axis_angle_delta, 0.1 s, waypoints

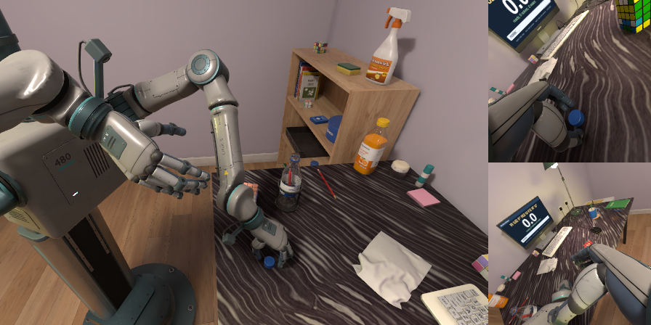R 426 -10 391, 45 73 -51, 72 -64 -27, 93, tips 15 -10 122, 21 103 119, 4 105 123, -13 105 119, -28 101 98. L 580 73 20, 0 -1 -100, -100 -7 0, 46, tips 15 -17 122, 24 -78 123, 6 -79 123, -9 -31 79, -18 -32 71. Camera 614 -291 623, -24 76 -60, 95 32 2

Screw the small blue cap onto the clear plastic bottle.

right position: -0.1 0.0 0.0
left position: 0.0 0.0 -0.5; gripper: 4.6; thumb: 0.0 -0.1 0.0; index: 0.0 0.0 0.0; middle: 0.0 0.0 0.0; ring: 0.1 0.0 0.0; little: 0.0 0.0 -0.1
